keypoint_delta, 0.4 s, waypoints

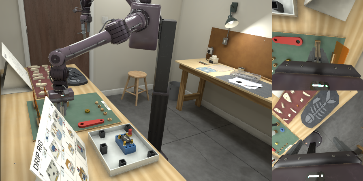R -363 262 1705, 0 100 0, 12 0 99, 110. L -324 549 946, 0 100 0, -88 0 -48, 16. Base. Camera 655, 3 39 92, 100 -8 0

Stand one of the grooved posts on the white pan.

R500500501500500500500501500 L500482500513500507486500492 B500500500
